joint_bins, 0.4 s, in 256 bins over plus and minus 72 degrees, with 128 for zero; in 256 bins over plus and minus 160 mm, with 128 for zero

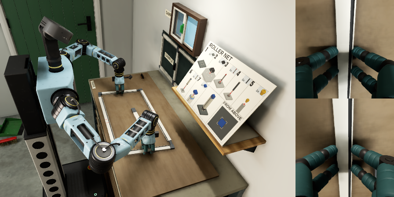R joints 54 69 -62 111 -104 88 137, 430 -314 26, 1 0 -100, 14 99 0, 19, tips 18 -18 130, 19 17 130, -19 18 130, -19 -18 130. L joints 78 64 -90 116 -99 83 -45, 420 250 26, 0 0 -100, -12 -99 0, 19, tips 18 18 130, 19 -17 130, -19 -18 130, -19 18 130. Torso joints 656. Base. Camera 122 -1026 937, 30 74 -60, 94 -34 6

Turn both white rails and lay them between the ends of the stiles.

128 127 128 127 128 129 127 10 128 128 128 128 128 128 128 128 128 128 128 128 128 128 128 129 127 128 131 10 128 128 128 128 128 128 128 128 128 128 128 128 128 128 128 128
